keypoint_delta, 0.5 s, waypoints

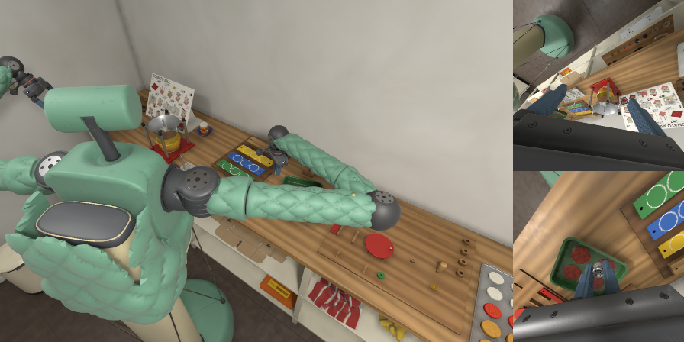R 86 899 914, 0 100 0, -40 0 92, 17. L -973 675 1157, 42 91 5, -12 0 99, 110. Base. Camera 1098, -1 70 71, 100 1 0

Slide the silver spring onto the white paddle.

R339472625495499517505499484 L499500500 B500500500
